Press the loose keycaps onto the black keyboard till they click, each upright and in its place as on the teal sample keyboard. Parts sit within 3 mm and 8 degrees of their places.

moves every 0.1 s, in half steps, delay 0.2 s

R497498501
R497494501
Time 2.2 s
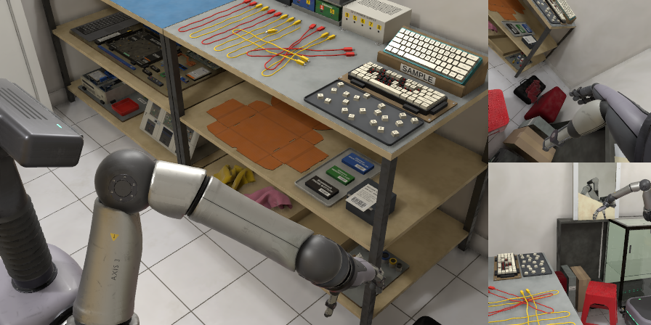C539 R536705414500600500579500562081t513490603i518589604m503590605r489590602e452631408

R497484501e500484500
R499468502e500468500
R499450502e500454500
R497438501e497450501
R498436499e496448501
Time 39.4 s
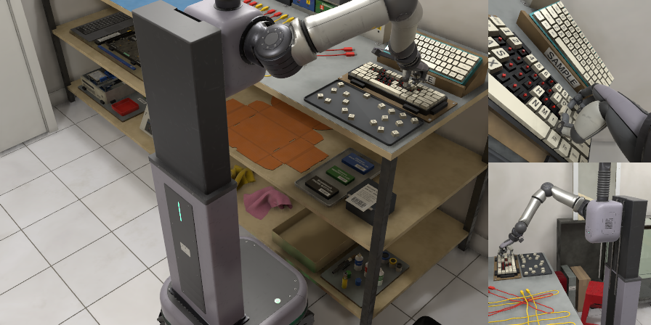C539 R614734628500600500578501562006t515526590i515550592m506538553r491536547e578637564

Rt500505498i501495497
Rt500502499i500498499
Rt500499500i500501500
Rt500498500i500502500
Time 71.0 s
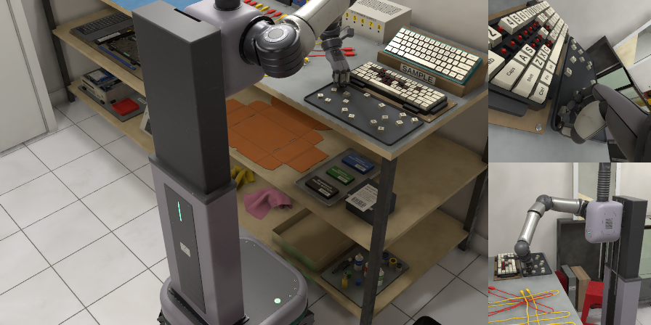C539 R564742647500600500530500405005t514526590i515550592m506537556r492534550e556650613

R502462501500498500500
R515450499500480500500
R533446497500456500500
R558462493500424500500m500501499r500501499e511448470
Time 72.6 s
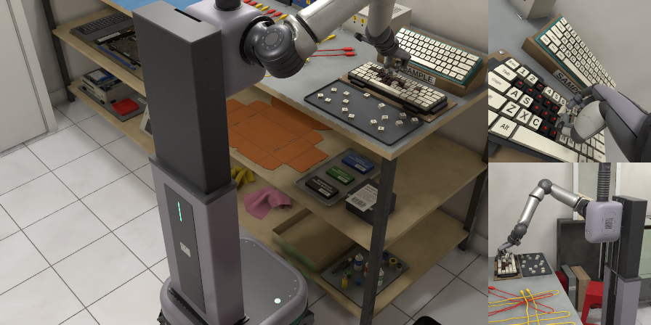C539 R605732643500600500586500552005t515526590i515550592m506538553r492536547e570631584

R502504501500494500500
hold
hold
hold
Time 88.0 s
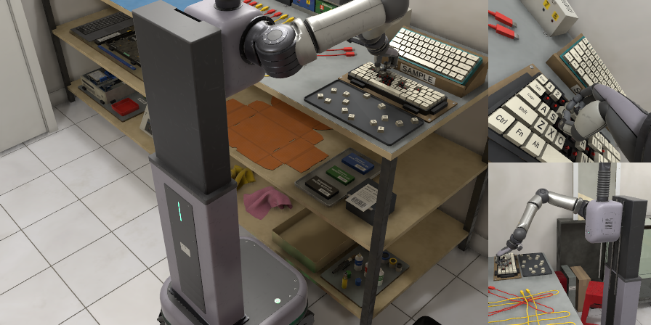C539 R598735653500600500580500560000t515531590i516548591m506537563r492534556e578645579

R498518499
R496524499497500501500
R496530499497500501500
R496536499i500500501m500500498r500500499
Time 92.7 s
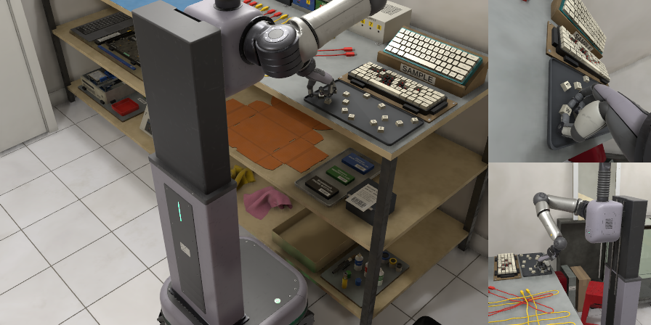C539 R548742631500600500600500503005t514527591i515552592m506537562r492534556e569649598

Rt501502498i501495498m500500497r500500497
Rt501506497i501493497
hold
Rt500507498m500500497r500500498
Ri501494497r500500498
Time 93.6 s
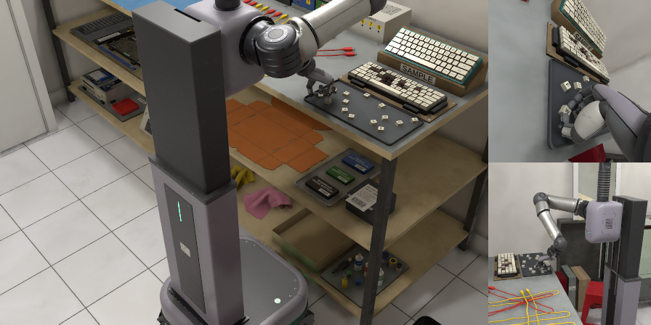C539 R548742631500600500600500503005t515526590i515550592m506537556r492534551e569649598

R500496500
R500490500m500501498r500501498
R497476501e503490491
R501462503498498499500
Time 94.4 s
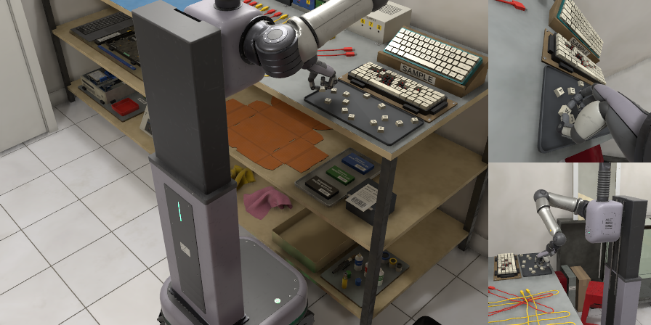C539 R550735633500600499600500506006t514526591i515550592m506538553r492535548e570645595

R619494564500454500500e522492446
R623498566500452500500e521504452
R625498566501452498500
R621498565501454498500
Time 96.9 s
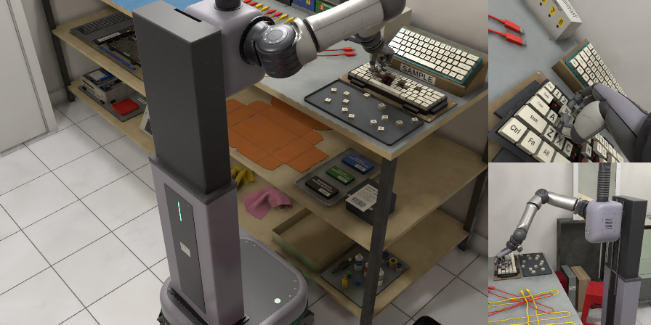C539 R595736657500600500579500561006t514526591i515550592m506538553r492536547e577646583

Rt500499500i500501500
Rt500498500i500502500
Rt500497500i500503500
hold
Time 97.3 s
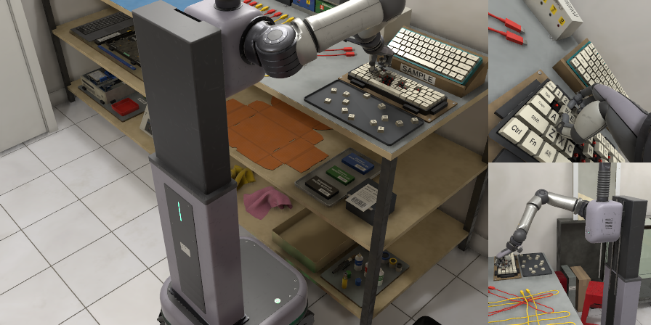C539 R595736657500600500579500561007t514525591i515551592m506538553r492536547e577646583

Rt500499500i499503500m500499503r500499503
Rt500501500m500499506r500499504
Rt500501500i500501500m500498506r500499505
Rm500500505r500499505
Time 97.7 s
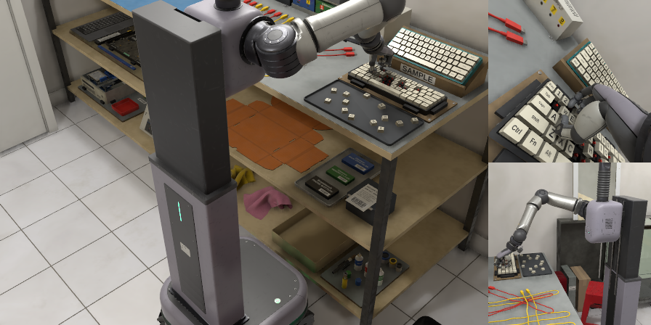C539 R595736657500600500579500561010t514523590i515554592m506537554r492535548e577646583

Rm500500503
Rm499501503r500499503
R498498499
R496492499
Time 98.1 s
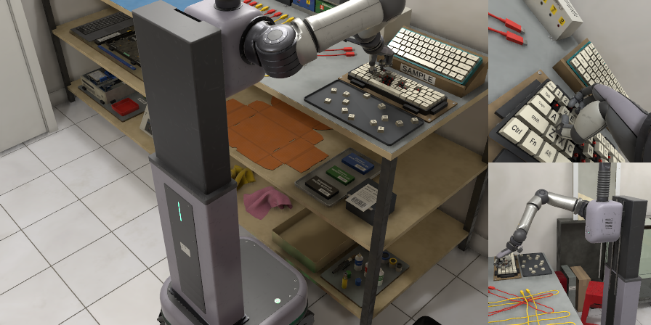C539 R595736657500600500579500561009t514524590i515555592m506537561r492534554e577646583

R496488499t500504500i500496500m500500501r500500501
R496488499t500505500i500495500
R498492499i500495500
Ri500495500
hold
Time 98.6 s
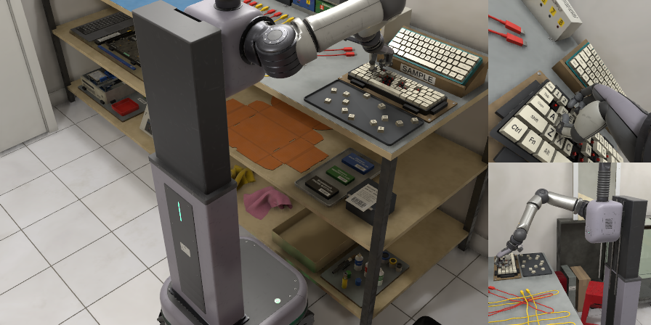C539 R595735657500600500579500561005t514527590i515552592m505537562r492534555e576645582

Rt500501500i500498500
Rt500502500
Rt500500499i500498499r500500499
Rm500500498r500500498
Rt500500499m500500501r499500500
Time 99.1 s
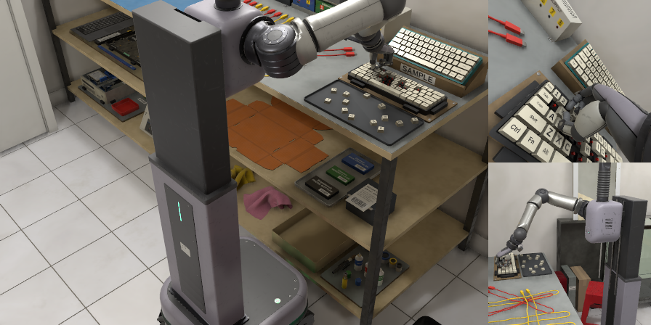C539 R595735657500600500579500561000t514530590i515548592m505537562r492534555e576645582

Rt500501500m500500499r500500499
R498500499m500500499
Rm500500498r500501498
R498502499t500501501i500501501m500500501r500500501
hold
R497502501i500501500
R497502501m500500501
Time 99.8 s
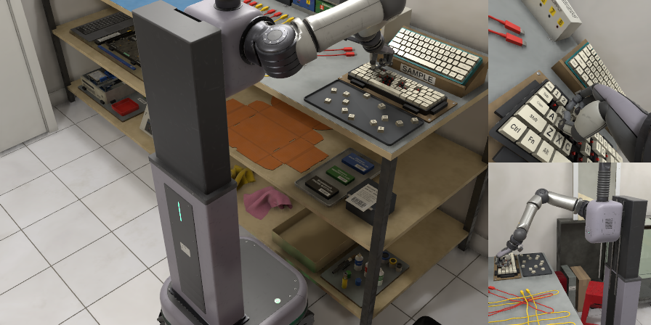C539 R595735657500600500579500561000t514531590i516547592m505536561r492534554e577645582

R497508501
R498514499
R496520499
R494524498
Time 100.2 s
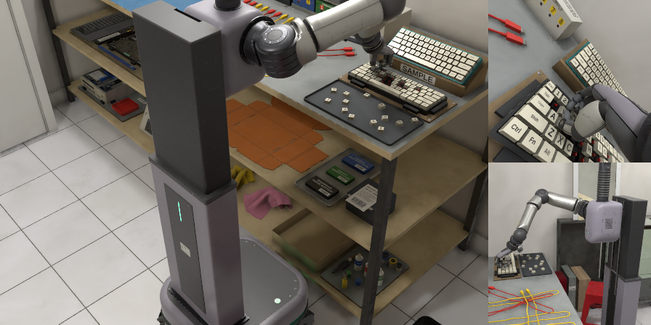C539 R595736657500600500579500561000t514531591i516547592m505536562r492534555e577646583

R494530498499500502500
R496534499t501499501
R496534499m500500498r500500499
Rr500500498
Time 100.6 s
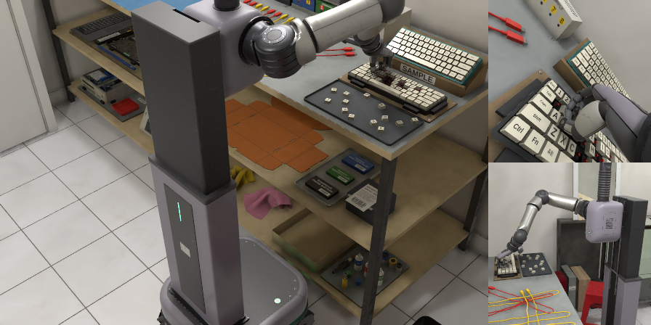C539 R595737657501600501579499561000t514533588i516546589m505536562r492534555e577647583

Rm500500498
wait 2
R496514499m500500499
R496498499t501495503i499505503m500500501r500500501
R496484499t500491503i498508503m500500502r500500502
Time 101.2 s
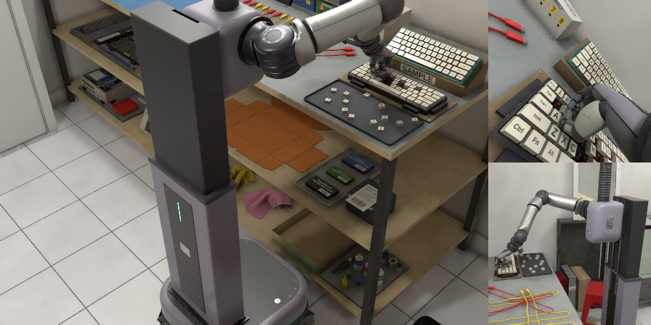C539 R595737657501600502579498561000t514533587i516546588m505536560r492534553e577648583

R492472497t500490504i498509503e500484487
R474466489500490500500t500492501i499508501
R451468478500476500500t500496500i500503500m500500501
R418478462500458500500t500499499i500501500
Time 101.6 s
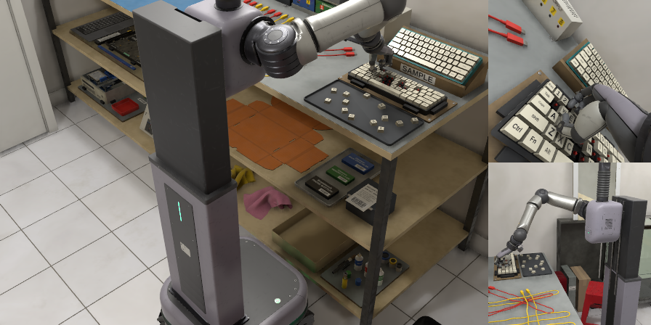C539 R595735657500600500579500561008t514525591i515554591m505536562r492534555e577645582

R394490451500446500500
R379496446500438500500
R378498443500436500500
R389498449500442500500
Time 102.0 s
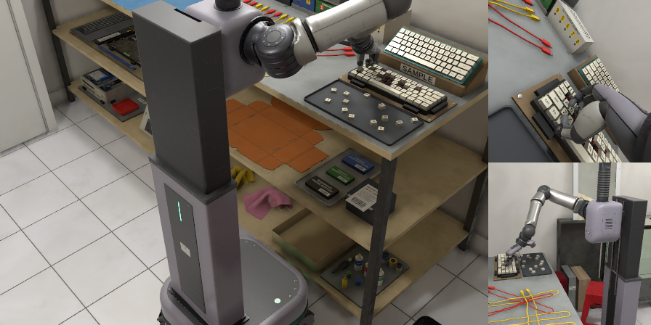C539 R580731650500600500561500579011t514523590i515556591m505536562r492534555e578641574

R407500458499454502500
R436504472499468502500
R461506484499480502500
R481506493500490500500
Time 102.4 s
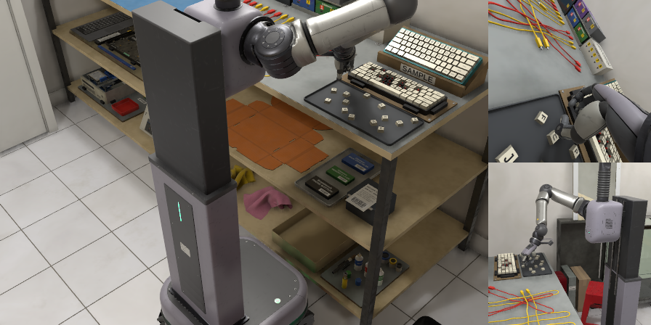C539 R562731641500600500531500595010t514523590i515556592m505536562r492534555e579640566

R492504497
R497502501
hold
hold
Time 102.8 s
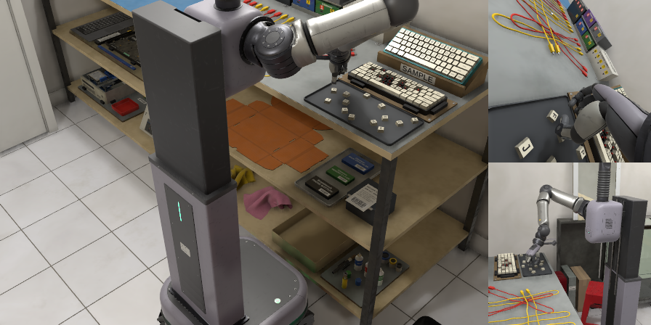C539 R559732639500600500525500597010t514523590i515556592m505536562r492534555e579641564

R497500501
hold
R497504501
R497522501
R497542501498498499500
R498550499
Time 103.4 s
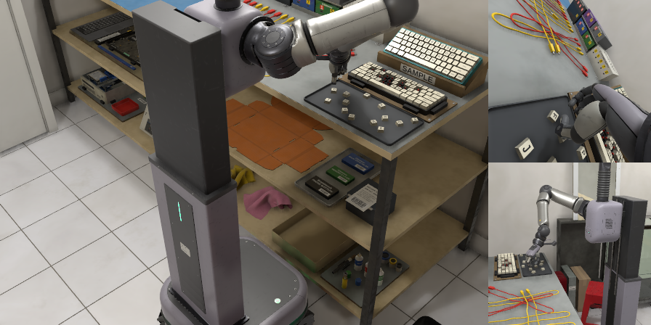C539 R559733639500600500525500597010t514523590i515556592m505536562r492534555e579641565

R500544500
R497528501
R497516501t500504500i500496500
Ri500495500
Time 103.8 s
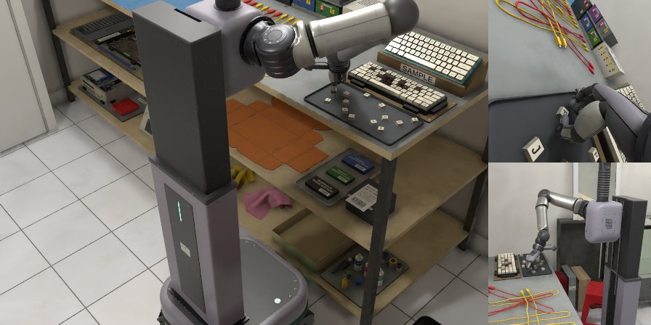C539 R559741639500600499524501597010t514523590i515556592m505536562r492534555e581647567

hold
Rt500502500i500497500
Rt500497500i500499500
Rt500500499i500497498m500500499
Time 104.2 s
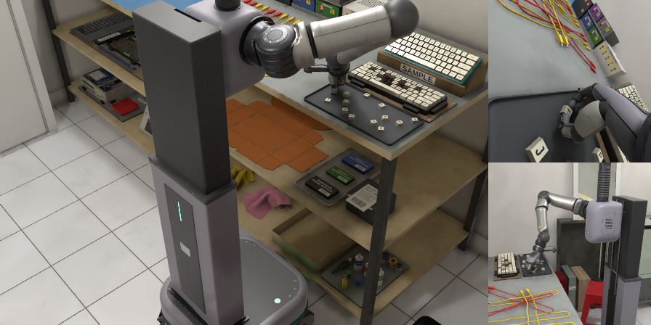C539 R559742639500600499524501597005t514526590i515552592m505536562r492534555e581649567

Rt501503498i501495497m500500497r500500498
Rt501506498i501493497
Ri501494498m500500497r500500497
Rt500506498m500500497
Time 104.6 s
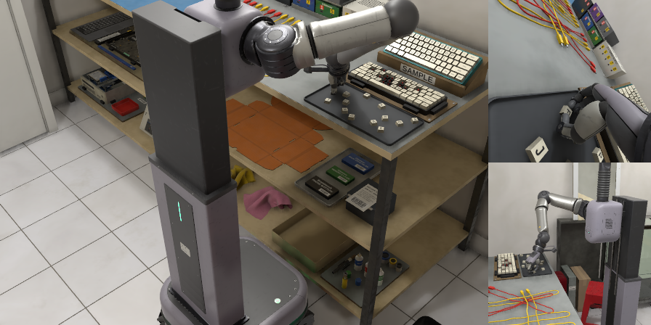C539 R559742639500600499524501597005t515526590i515551591m505536561r492534554e581649567

Ri501494497r500500498
Rt500507497m500500497r500500498
Rr500500498
hold
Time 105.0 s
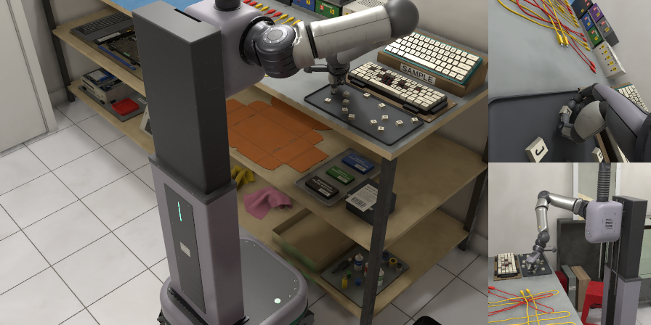C539 R559742639500600499524501597005t515526590i515550591m505536557r492534552e581649567

Rm500500498r500501498
hold
hold
R499502502m500501498r500501498
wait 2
R500498500
R500492500502500501500
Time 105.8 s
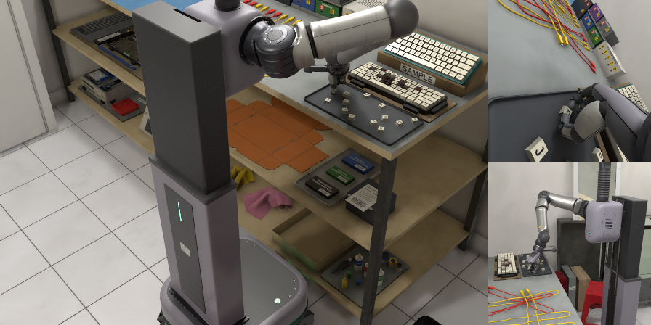C539 R559742639500600500524500597006t514526590i515550591m505537553r492535547e581649567

R500476500
R501462503500498500500
R521450506500484500500
R547446511498466499500e470412506
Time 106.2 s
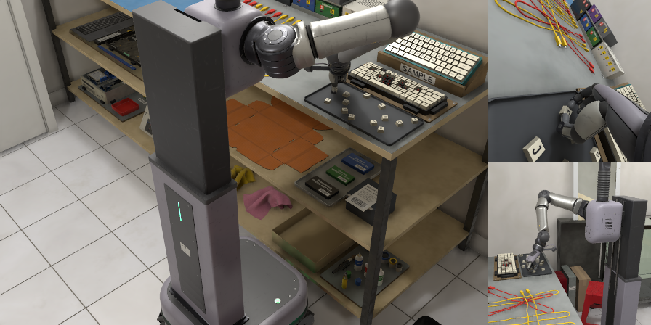C539 R559740639500600500524500597006t514526590i515550591m505537553r492535547e581649566

R583460517500444500500e459402538
R611478521500426500500e449418583
R632490524500416500500e454460611
R633494525500414500500e466510617
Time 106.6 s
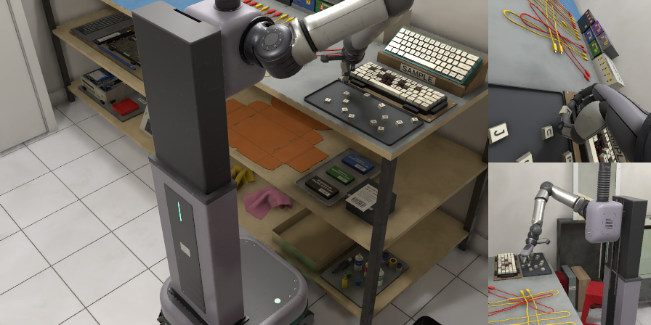C539 R569733641500600500501500600006t514526590i515550591m505537553r492535547e577636567

R615494523500422500500e482546604
R592496516500434500500e491564584
R562500512502454501500e497562556
R535504508502472501500e500550534
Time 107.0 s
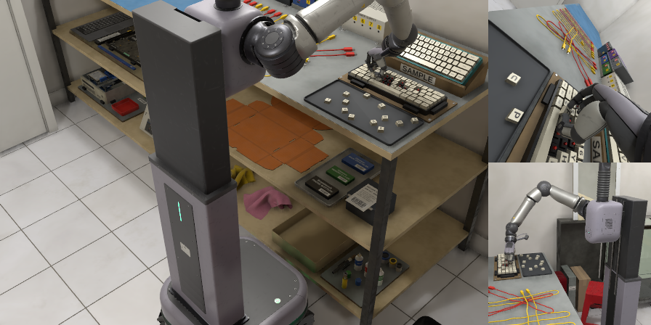C539 R592732646500600500453500588006t514526590i515550591m505537553r492535547e570634586

R515506505
R504502501500496500500
hold
hold
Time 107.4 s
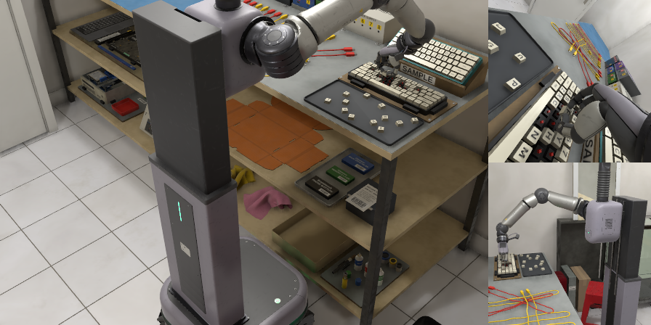C539 R598733647500600500439499579006t514526590i515550591m505537553r492535547e570643594

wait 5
R496504499
R494512498
R494516498
R496514499
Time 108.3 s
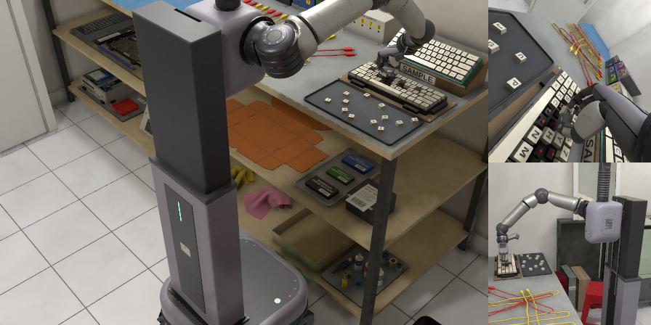C539 R598734647500600500439500579006t514526590i515550591m505537553r492535547e570644594

R497508501501500498500
R497504501t501505498i501495498r500501500
Rt500502499i500498499r500501500
Rt500499500i500501500r500499500
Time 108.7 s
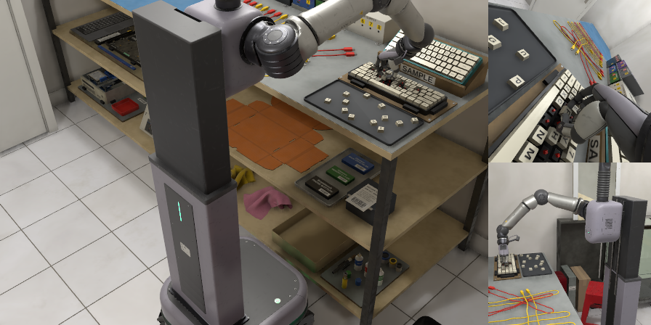C539 R598736647500600500439500579006t514526590i515550591m505537553r492535547e570645595

Rt500498500i500502500r500499500
Rt500497500i500503500
hold
Rt500500501i500502500m500499503r500499503
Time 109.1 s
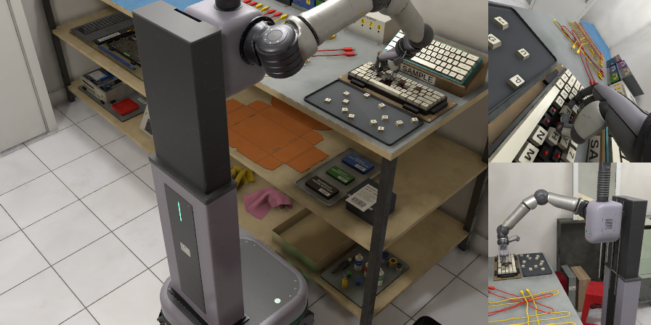C539 R598736647500600500439500579008t514524590i515552592m505537553r492535547e570645595

Rt500501500m500500505r500499504
Ri499501500m500500505r500498505
Rm500500505r500499505
Rm500500505r500500504
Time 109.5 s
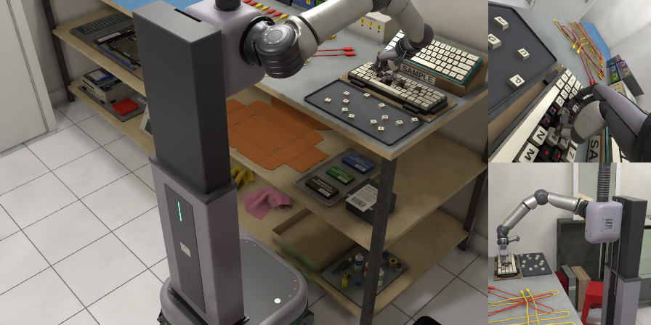C539 R598736647500600500439500579009t514524591i515554592m505537556r492534550e570645595

hold
hold
R500492500m500500501r500500501
R503488499t500504500i500496500
R503486499t500505500i501495500
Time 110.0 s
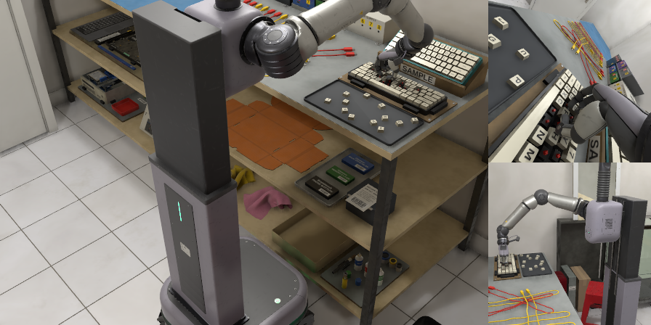C539 R598736647500600500439500579009t514524590i515554592m505537561r492534555e570645595

Ri501495500
Ri500496500
Ri500497500
Rt500501500
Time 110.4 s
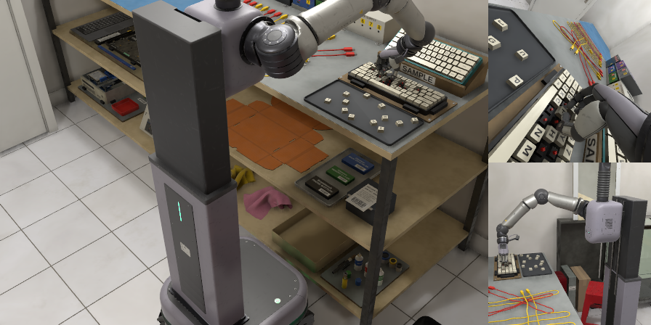C539 R599735647500600500439500579003t514528590i515550592m506537562r492534555e570644594

Rt500502500
Rt500500499i500498499r500500499
Rt500502500i500499500r500500501
Rt500501499i500498499r500500499
R496500501t500501500m500500499
Ri500501500m500500501r500500501
Rt500500501r500500501
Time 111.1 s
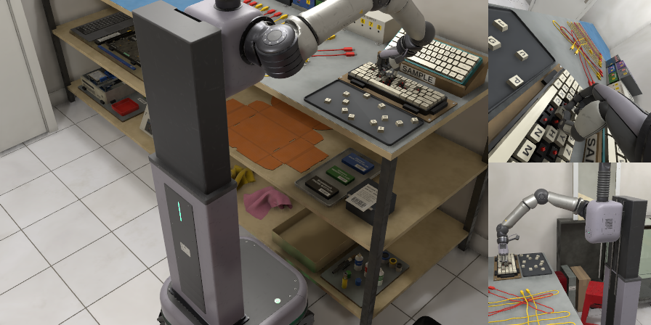C539 R599735647500600500439500579000t515531590i516546591m506537562r492534555e570644594

R498500499
R498502499
hold
R497502501
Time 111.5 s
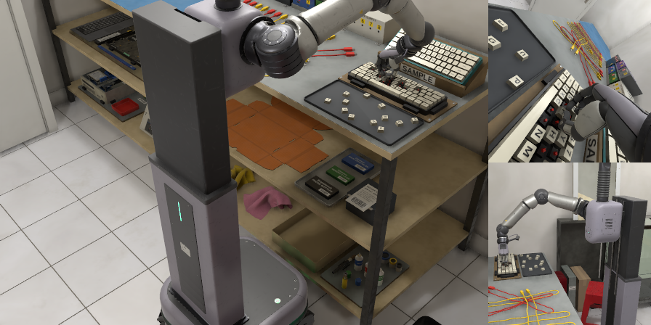C539 R599735647500600500439500579000t515531590i516547591m506537563r492534556e570645594

R497506501
R497512501
R498518499
R498524499
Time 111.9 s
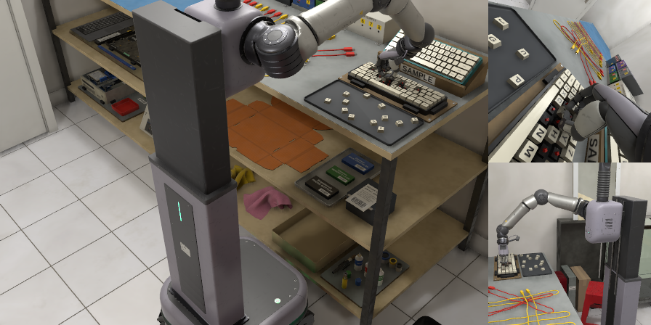C539 R599736647500600500439500579000t515531591i516548591m506537563r492534556e570645595

R499530497497500501500t500500501
R499534497t500500501m500500499r500500499
R499534497i499501502m500500498r500500498
Rm500500497
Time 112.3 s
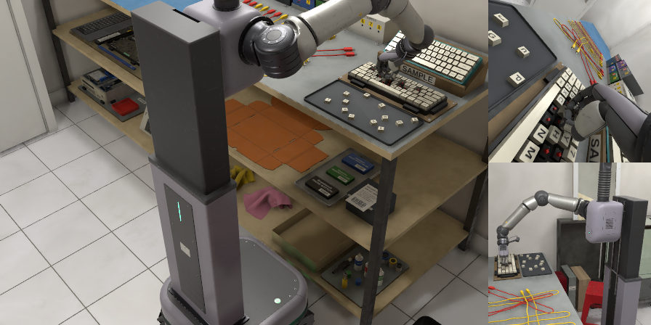C539 R599737647500600501439499579000t514533588i516546589m506537563r492534556e571647595

Rr500500498
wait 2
R499514496t500499502i499502503
R499498496t500495503i499505503m500500501r500500501
R499484497t500492503i498508503m500500502r500500502
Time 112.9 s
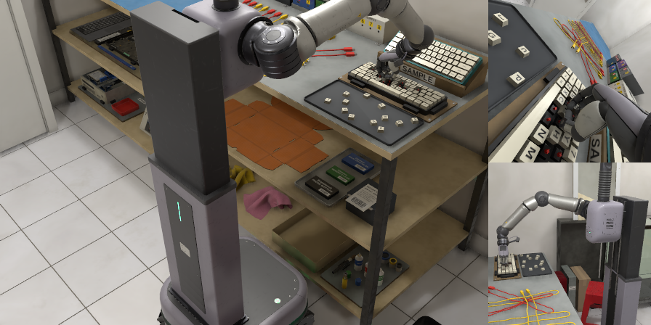C539 R599737647500600501439499579000t514532587i516546588m506537560r492534553e571648595

R498472493t500490504i498509503
R489466473501506498500t500493501i499508501r500500502e500450470
R482466443501516498500i499503500m500500501
R471478404500526500500i500501500
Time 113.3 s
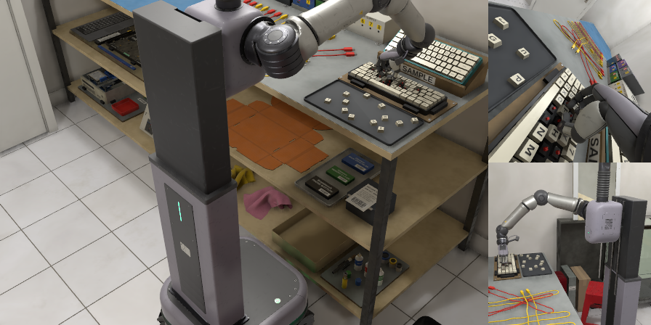C539 R599736646499600500439500579006t514526590i515553591m506537561r492534555e570645595

R466488377500532500500
R462496376500532500500
R465498392500528500500
R473502427499520502500e503476433
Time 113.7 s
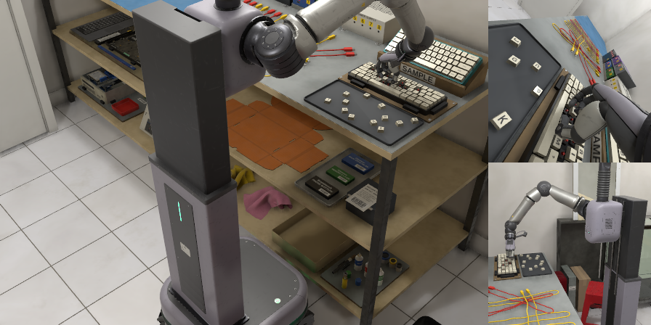C539 R595732632500600500450500587011t514523590i514556591m506537562r492534556e571632584

R482506455
R490506480497504501500
R496504492498502499500
hold
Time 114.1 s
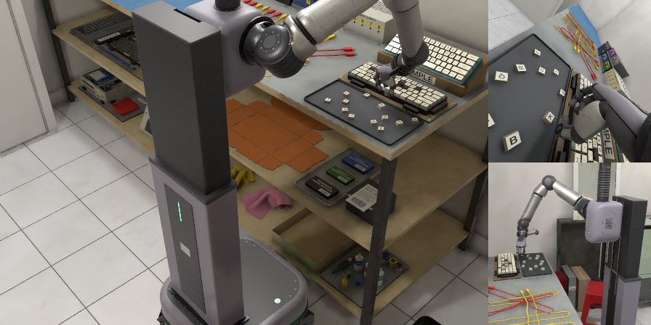C539 R591732617500600501462500593011t514523590i514556591m506537562r492534556e572626570

R497500501
R497500501
hold
hold
R499522502
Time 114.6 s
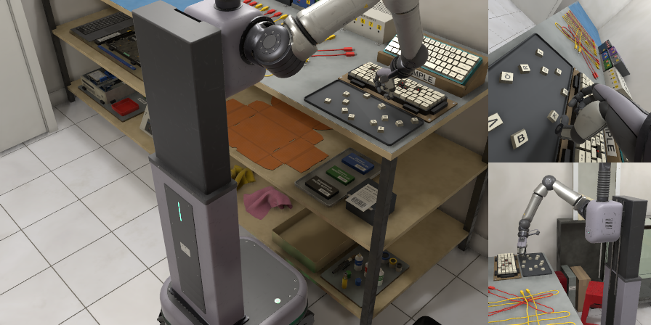C539 R591733615500600500463500593011t514523590i514556591m506537562r492534556e572626569

R499542502
R500550500
R498542499
R498528499
R497516501t500504500i500496500
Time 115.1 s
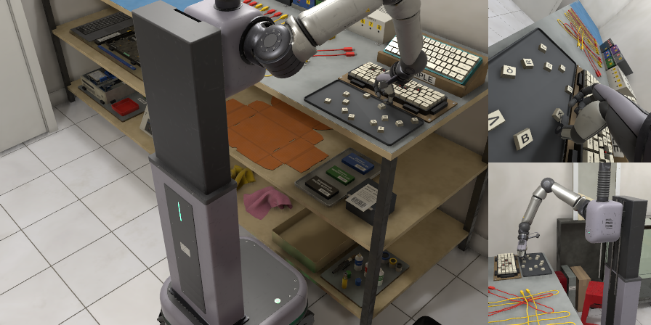C539 R591738616500600500463500593011t514523590i514556591m506537562r492534556e574631570

R497506501t500505500i500495500
hold
Ri500497500
Rt500497500i500499500
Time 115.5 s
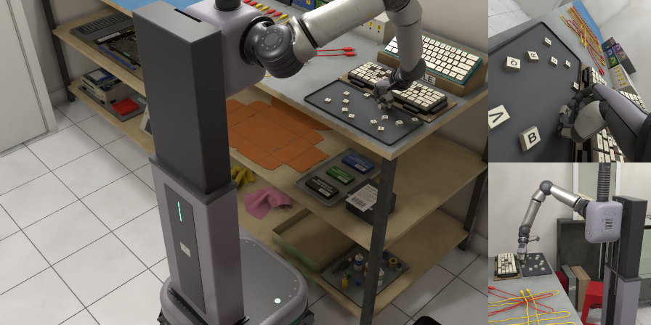C539 R591742616500600500463500593007t514525590i515553592m506537562r492534556e576634571

Rt500499499i500497499m500500499r500500499
Rt501502498i501495498m500500497r500500497
Rt501506498i501493497
Rt501506498m500500497
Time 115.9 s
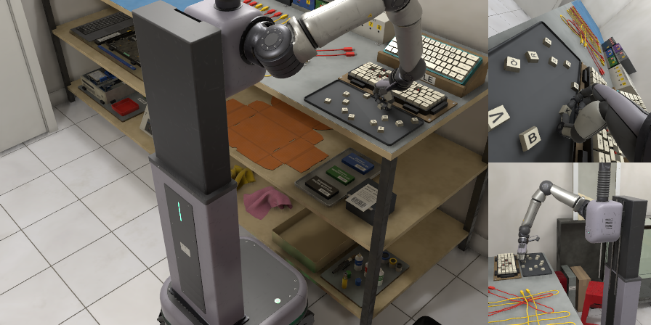C539 R591742616500600500463500593006t514525590i515551592m506537562r492534556e576634570

Rm500500497r500500498
Rt500507497i501494497r500500498
Rm500500497r500500498
Rr500500498
